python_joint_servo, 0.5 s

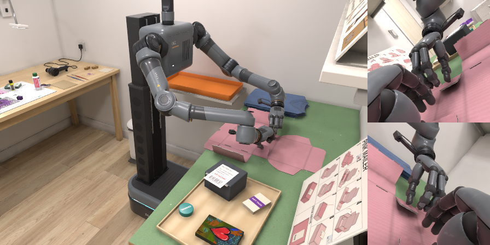R joints 38 32 -28 66 105 -57 -73, 655 -99 45, 14 45 -88, 26 84 47, 34, tips 16 22 124, 26 72 125, 6 72 125, -13 40 66. L joints 39 24 -32 69 94 -50 -64, 654 11 45, 15 -44 -89, -28 84 -46, 35, tips 17 -21 124, 26 -73 125, 6 -72 124, -13 -41 66. Torso joints 677. Base. Camera 904 -1203 741, -47 74 -49, 85 53 1
right.servo_j([0.660, 0.561, -0.496, 1.148, 1.831, -0.994, -1.279])
right.gripper.move(0.034)
right.move_thumb(0.016, 0.022, 0.124)
right.move_index(0.026, 0.072, 0.125)
right.move_middle(0.006, 0.072, 0.125)
right.move_ring(-0.013, 0.040, 0.066)
left.servo_j([0.679, 0.426, -0.558, 1.200, 1.646, -0.871, -1.113])
left.gripper.move(0.035)
left.move_thumb(0.017, -0.021, 0.124)
left.move_index(0.026, -0.073, 0.125)
left.move_middle(0.006, -0.072, 0.124)
left.move_ring(-0.013, -0.041, 0.066)
torso.move(0.677)
base.move(0.000, 0.000, 0.000)

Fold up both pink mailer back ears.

right.servo_j([0.667, 0.531, -0.496, 1.099, 1.829, -0.993, -1.313])
right.move_thumb(0.017, 0.022, 0.124)
right.move_middle(0.006, 0.073, 0.125)
right.move_ring(-0.013, 0.040, 0.067)
left.servo_j([0.685, 0.395, -0.558, 1.147, 1.651, -0.864, -1.154])
left.gripper.move(0.034)
left.move_thumb(0.017, -0.022, 0.124)
left.move_index(0.026, -0.072, 0.125)
left.move_middle(0.006, -0.072, 0.125)
